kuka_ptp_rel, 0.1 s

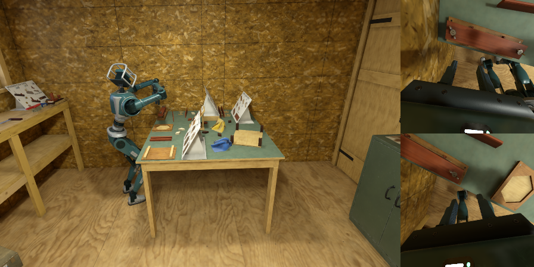R joints 103 2 -82 85 -78 99 74, 397 73 212, 1 0 -100, 20 -98 0, 45. L joints 98 54 -79 91 95 -107 11, 485 305 210, 1 0 -100, -46 -89 -1, 46. Torso joints 341. Base. Camera -397 -2262 839, 46 80 -38, 86 -50 -2

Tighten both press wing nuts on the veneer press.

R: PTP_REL {A1 0.01, A2 1.46, A3 0.29, A4 2.73, A5 0.43, A6 -0.01, A7 1.33}
L: PTP_REL {A1 -0.06, A2 0.33, A3 0.12, A4 0.80, A5 0.18, A6 -0.02, A7 0.50}
